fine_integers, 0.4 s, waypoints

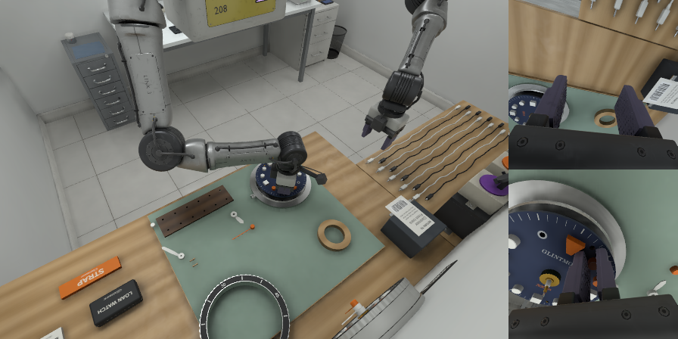R 379 -38 66, 0 0 -100, 70 -71 0, 12. L 450 248 191, 0 1 -100, 100 9 0, 60. Base. Camera 736 -409 756, -52 37 -77, 56 83 2
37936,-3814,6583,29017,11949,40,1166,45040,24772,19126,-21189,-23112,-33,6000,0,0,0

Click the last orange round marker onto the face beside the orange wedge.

36828,-7053,8789,28998,12073,-52,2191,45012,24774,19100,-21190,-23111,-33,6000,0,35,-1
